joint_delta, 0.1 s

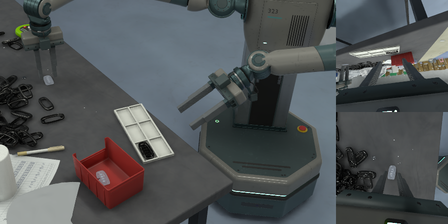R joints 21 99 -21 71 98 -93 -53, 379 -825 30, 0 0 -100, -51 86 0, 36. L joints 104 0 -103 94 -132 33 -114, 628 -318 98, 43 -75 -50, 87 50 0, 75. Torso joints 440. Camera 1762 -278 1010, -78 -7 -62, -11 99 3

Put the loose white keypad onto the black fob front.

R509501467507508524502500
